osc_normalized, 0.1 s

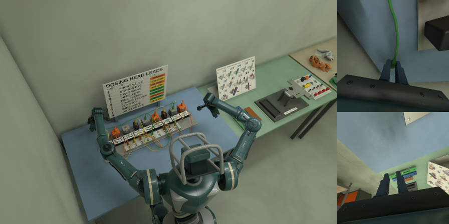R 491 -309 209, 6 -42 -91, 99 12 1, 20. L 609 540 55, 8 32 -94, -98 19 -2, 13. Base. Camera -416 289 1451, 61 -18 -77, -20 -98 7

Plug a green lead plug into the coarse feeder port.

[0.000, 0.000, 0.000, 0.000, 0.000, 0.000, 0.64, 0.000, -0.001, 0.030, 0.000, 0.000, 0.000, 0.81, 0.000, 0.000, 0.000]
